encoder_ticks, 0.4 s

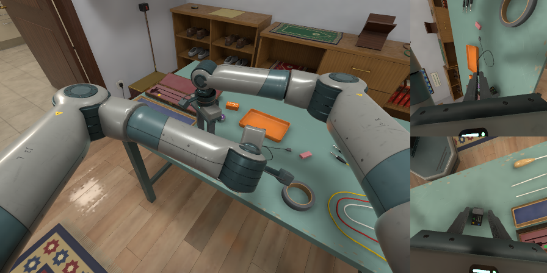R joints 83 22 -89 83 84 -88 -51, 671 -91 44, 0 0 -100, 92 39 0, 56. L joints 85 -3 -99 121 -154 91 6, 519 -215 147, 71 -41 -57, -49 29 -82, 6. Torso joints 655. Camera 137 -13 583, 70 -10 -70, -14 -99 0
2997,2297,1031,2994,3004,1052,1465,56,3017,2018,923,3426,298,3080,2120,6,655

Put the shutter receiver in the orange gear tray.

2978,2296,1014,2989,2987,1081,1464,56,3017,2018,923,3426,298,3080,2120,0,655
